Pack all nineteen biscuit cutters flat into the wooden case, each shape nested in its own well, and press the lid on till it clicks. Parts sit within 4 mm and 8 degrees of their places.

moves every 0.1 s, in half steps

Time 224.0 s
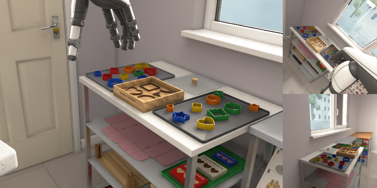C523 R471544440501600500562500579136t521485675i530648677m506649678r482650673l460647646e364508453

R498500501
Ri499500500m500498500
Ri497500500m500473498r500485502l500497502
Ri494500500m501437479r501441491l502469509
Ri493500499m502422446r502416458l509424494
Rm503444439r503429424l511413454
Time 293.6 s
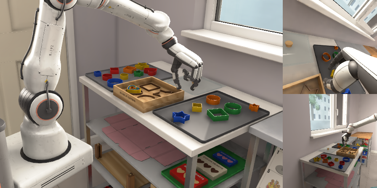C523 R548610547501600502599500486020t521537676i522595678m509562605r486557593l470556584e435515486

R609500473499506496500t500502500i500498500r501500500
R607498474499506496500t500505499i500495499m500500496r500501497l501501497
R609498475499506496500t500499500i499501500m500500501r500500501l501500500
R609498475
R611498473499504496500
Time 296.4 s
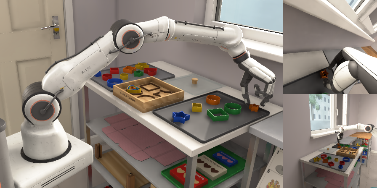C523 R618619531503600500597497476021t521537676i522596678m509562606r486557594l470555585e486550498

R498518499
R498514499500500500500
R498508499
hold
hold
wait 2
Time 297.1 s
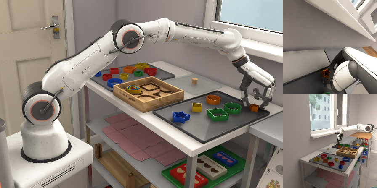C523 R618622531503600500597497476021t521537676i522596678m509562606r486557594l470555585e486550498

hold
R496496499
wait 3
R498498501t500502500i499498500
R501500502t500508500i500493500
Rt500501500i500499500r500500499
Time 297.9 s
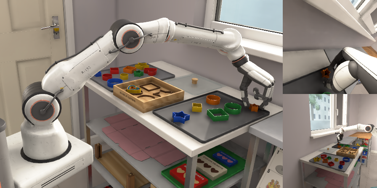C523 R618622531503600500597497476019t521538676i521595678m509562606r486557594l470555585e486550498

Rt501505499i501495499m500500497r500500497l500501498
Rt500502500i500497500m499500500r499500500l500501500
Rr500500501l500500501
Rt500502501i500498501l500499501
Rt500503500i500496500m500500501
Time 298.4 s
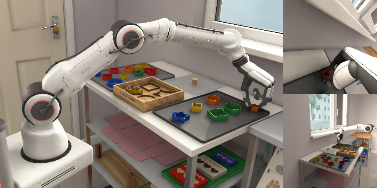C523 R618622532503600500597497476010t522544677i522589678m508562605r486557594l469555585e486550498

Rt500501500i500497500r500500499
Rt500506498i500493498m500500497r500501497l501501497
Rt500501499i500498499m500501500r499500500l501500500
R498494499t500504499i500496499m500500497r500500498l501501498
R498482499m500500496r500500496l500501497
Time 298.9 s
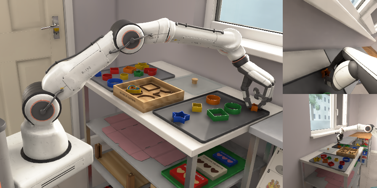C523 R618622531503600500597497476008t521545676i522586678m509562604r486557593l470556584e486550498

R498466499l501500496
R498450501m500500495r500500496l500500497
R494444502m500500496r500501496l500501497
R480450503500496500500m500500496
R463464508500494500500t500505499i500496499m500500496r499501497l500501497
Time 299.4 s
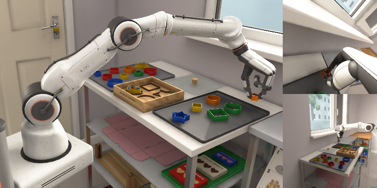C523 R615610532503600500597497478007t521545676i522586678m509562597r486558586l469557578e484547498

R438478515500490500500r499501498
R418492520500486500500i501496499
R409496522500484500500i501495499m500500498r500501499
R403498524501482502500t501506499r500501498l501501499
R401498524501482502500m500501498
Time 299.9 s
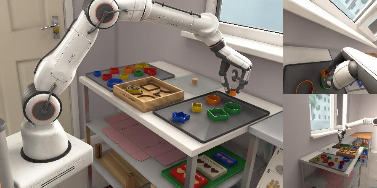C523 R592608538504600500600496492007t521546676i522586678m509563593r486559583l469558575e465529494

R402498522499482502500i501494498r500501498l501501499
R399498525499482504500t500505499i500495498
R403498524501484504500t500504499i500496499
R400498522501482502500m500499501r500500501l500499501
R400496522501482502500t501506499i501495499
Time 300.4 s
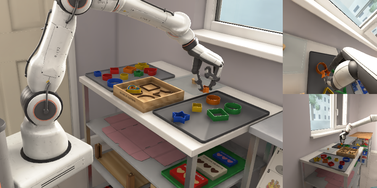C523 R565608545505600500599495509007t521546676i522586678m509563593r486560583l469558575e445518488

R403496524501482504500t501505499
R405498523501484504500t500504499i500496499
R403500524501482504500t500503499i500497499m500500501r500500501l501500501
R403498524499482504500t500502499m500500503r500499502l501499502
R409498522499484504500i500498499m500500504r500499503l501499503
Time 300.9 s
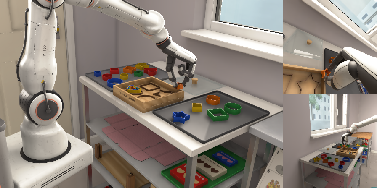C523 R539608551504600501597496525007t521546676i522586678m509562595r486559585l470557577e428513480

R416500520501484504500i500497499m500500504r500499503
R438508515501488504500t501505499i501495499m500500501r500500501l500500501
R461516510501492504500t500506499i501494499m500500498r500501498l500501498
R481512507m500500496r499501496l500501497
Rm500500496
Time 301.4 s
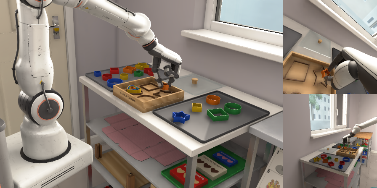C523 R526611555503600501594497533007t521546676i522586678m509562595r486559585l469558577e420513475

Rm500501497l501501498
R501500498t500504499i500496499m500500499l501500500
R501502498t500502499i500498499m500500502r500500501l501499501
R501512498502502499500m499499504r500499503l501499503
R501524498t500501500m499499505r500499504l501499504
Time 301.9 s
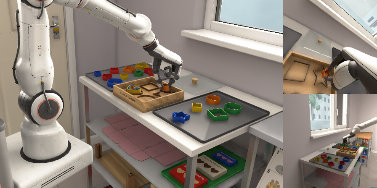C523 R527613554503600502595497532007t521546676i522586678m509562596r486559585l469557577e421513476

R501526498502502499500t501504499i501496499m500499504r500499504
R499522498t501506499i501494499m500500501r500501500l501500500
R498518499t501507499m500501497r500501497l500501497
R500514500m500500496r500501496
Rm500500496r500501496l500501497
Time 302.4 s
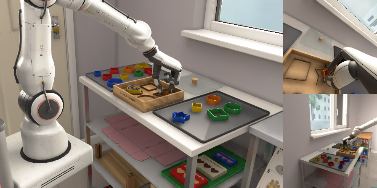C523 R527618554503600503595497532006t522546677i523586679m509562595r486559584l469558576e423513477

R499502498t500504499i500496499m500501498r500501498
Rt500503499i500497499m500501500r500500501l501500500
Rt501502499m500500503r500499503l501499502
Rt500501499i500498499m500499504r500499504l501499503
Rm500499505r500499504l501499504
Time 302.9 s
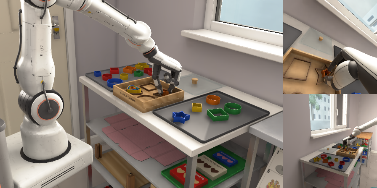C523 R527618554503600503595496532007t522545676i522586678m509562597r486559586l470557578e423513477

Rr500499503
R501500498t501506499i501495499r500500501
Rt501507499i501494499m500501497r500501497l500501498
Rm500500496r500501496l500501497
R500498500i500494498m500500496r500501496l500501497
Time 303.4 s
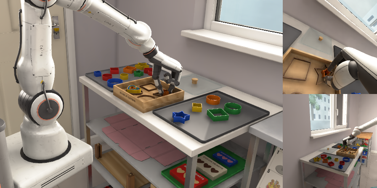C523 R527618554503600503595496532006t522546677i522586678m510562596r486559585l469557578e423513477

Rt500504499i500495498m500501497r499501497l500501497
Rt500502499i500498499m500501499r500500499l500500499
R499500498t500501500i501500500m500500502r500500502l500500502
R499502498t500499500i500501501
Rt500499500i500502500
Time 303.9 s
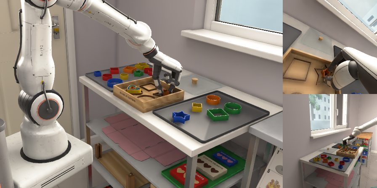C523 R527619554503600503595496532008t522545677i523587678m510562596r486559586l469558578e423513478

Rt500498500i499503500
Rt500497500i499504500
R500496500t500490500i499511500m500500503r500499502l501499502
R500486500t500486500i499513500r500498504l501498504
R498472499t500487500i500509499m499500503r500498505l501498504
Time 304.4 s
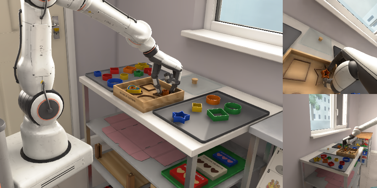C523 R527617554503600503595496532025t521534676i522598678m510562599r486558589l470556581e423513477

R498460499t500498500i500501500m499500503r500498504l501499504
R496464509499498498500t500503500m499500503r500500503
R490474525500492500500m500500503r500500502
R480486551500486500500m500500503l500500501
R472496574500480500500m500500503r500500501
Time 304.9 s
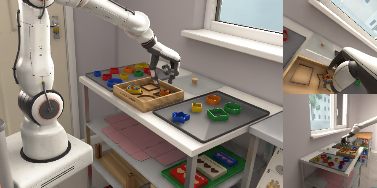C523 R524610562504600503592496539023t522535676i522598678m509562604r486557593l470556584e421513477

R464500590500474500500
R460500600500472500500
R459498602501472502500
R459500602502470501500
R459500604502470501500
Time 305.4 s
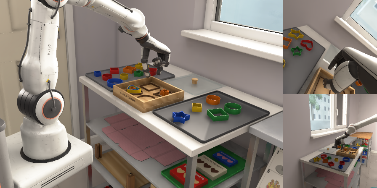C523 R513610590503600502578497562023t522535676i522598678m509562605r486557593l470555585e428514486

R461498602502470501500
R461498602502470501500
R459498602502472501500
R459504602504472501500
R463514593504474501500
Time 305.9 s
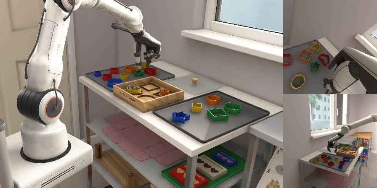C523 R503610616502600501561498579023t522535676i522598678m509562605r486557593l470555585e435518501

R472522574502478501500
R479522553502484501500
R487516530504492501500
hold
hold
